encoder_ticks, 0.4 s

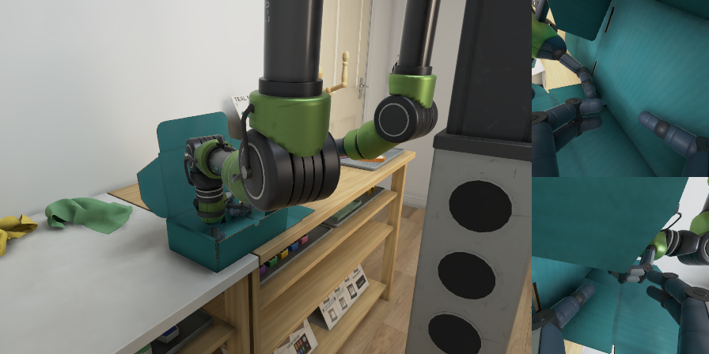R joints 12 -6 77 52 -66 -123, 442 -74 69, 17 98 -8, -33 13 94, 69, tips 0 -44 144, 12 43 145, -12 43 145. L joints -26 -5 91 1 -84 -37, 431 -16 24, 31 -60 -74, -33 66 -67, 42, tips 0 30 129, 12 -29 131, -12 -29 130. Torso joints 757. Base. Camera -161 576 436, 58 -75 -32, -79 -61 -1
2182,1979,2919,2642,1298,654,69,0,-44,144,12,43,145,-12,43,145,1753,1989,3078,2062,1098,1624,42,0,30,129,12,-29,131,-12,-29,130,757,0,0,2048

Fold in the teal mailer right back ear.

2226,1964,2944,2620,1243,653,46,0,-31,130,12,30,131,-12,30,131,1759,1986,3060,2069,1124,1613,60,0,51,134,12,-29,131,-12,-29,130,756,0,0,2048
